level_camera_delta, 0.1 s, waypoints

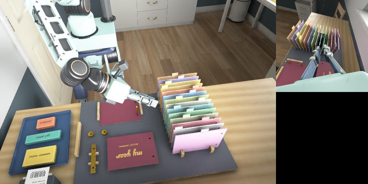R 21 514 447, 77 63 13, 42 -34 -84, 14. Base. Camera 745, -3 72 69, 100 5 0

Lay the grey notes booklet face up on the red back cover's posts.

R504540461526515480497 B500500500
